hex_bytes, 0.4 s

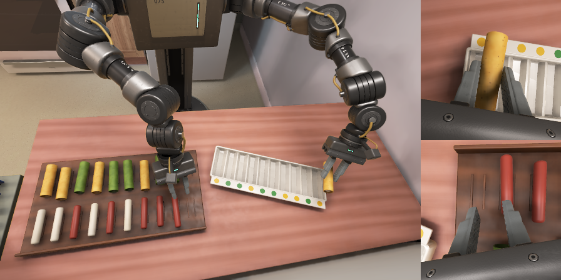R -26 647 178, 19 87 -46, -93 0 -38, 30. L 447 607 232, -16 82 -55, -96 -1 27, 27. Base. Camera 725, 9 87 49, 99 -10 0

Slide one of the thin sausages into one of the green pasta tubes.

7EA8B68AA736807955BAB8017957F68537FD787C98800800800
